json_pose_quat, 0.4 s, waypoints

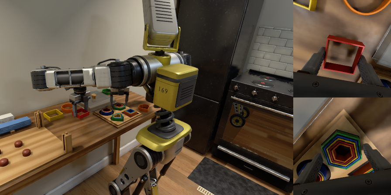R 369 -68 44, 0 1 -100, -45 -89 -1, 85. L 431 167 34, 0 0 -100, 17 -99 0, 66. Base. Camera -483 687 588, 59 -71 -39, -74 -67 10
{"right": {"position": [0.369, -0.068, 0.044], "rotation": [0.003, -0.973, 0.232, -0.001], "gripper": 0.085}, "left": {"position": [0.431, 0.167, 0.034], "rotation": [0.001, 0.996, 0.086, 0.000], "gripper": 0.066}, "base": [0.000, 0.000, 0.000]}

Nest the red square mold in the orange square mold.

{"right": {"position": [0.411, -0.084, 0.076], "rotation": [0.000, -0.974, 0.228, 0.002]}, "left": {"position": [0.406, 0.129, 0.074], "rotation": [0.001, 0.996, 0.087, 0.000], "gripper": 0.062}}
